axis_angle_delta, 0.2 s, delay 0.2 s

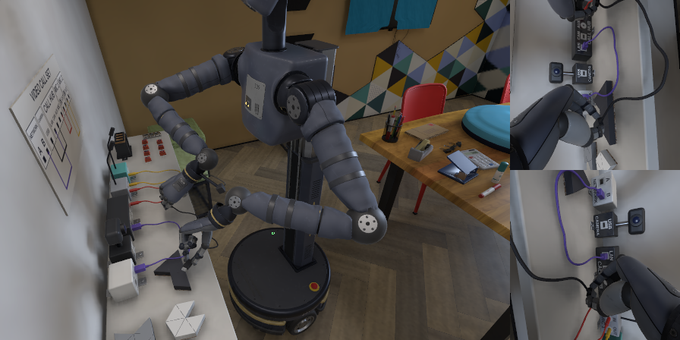R 453 -13 49, 30 -52 -80, 87 49 0, 4, tips 13 33 125, 16 59 126, 7 44 64, -10 41 57, -21 41 52. L 456 252 59, 48 37 -80, -61 79 -1, 4, tips 15 -33 124, 16 -60 126, 7 -45 63, -10 -43 56, -22 -42 51. Base. Camera 523 799 710, -37 -74 -57, -89 46 -2

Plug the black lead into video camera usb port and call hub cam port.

right position: 0.6 0.3 0.6; rotation: 0.01 -0.01 1.00 25.7; gripper: 0.0; thumb: 0.1 1.7 -0.6; index: 0.3 -1.8 -0.7; middle: 0.0 0.1 -0.1; ring: -0.1 0.1 -0.1; little: 0.0 0.1 -0.1
left position: 1.4 -7.6 -0.7; rotation: -0.01 -0.01 -1.00 26.9; gripper: 0.0; thumb: 0.3 -2.1 -0.8; index: 0.3 2.1 -0.9; middle: 0.0 0.0 0.0; ring: 0.0 0.0 0.0; little: 0.0 0.0 0.0
base: 0.0 0.0 0.0
